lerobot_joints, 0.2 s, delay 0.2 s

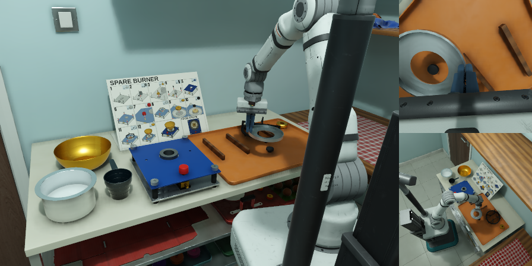R joints -4 21 111 0 48 20, 535 31 121, -1 0 -100, 29 96 0, 1. Torso joints 435. Base. Camera -451 436 585, 89 -18 -42, -19 -98 3
{"j1.pos": -3.7, "j2.pos": 20.9, "j3.pos": 111.3, "j4.pos": 0.2, "j5.pos": 48.0, "j6.pos": 20.5, "grip.pos": 1, "t1.pos": 434.9, "forward.pos": 0.0, "left.pos": 0.0, "turn_left.pos": 0.0}

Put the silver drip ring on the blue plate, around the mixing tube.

{"j1.pos": -16.9, "j2.pos": 22.2, "j3.pos": 110.1, "j4.pos": -0.4, "j5.pos": 48.1, "j6.pos": 34.1, "grip.pos": 0, "t1.pos": 435.0, "forward.pos": 0.0, "left.pos": 0.0, "turn_left.pos": 0.0}
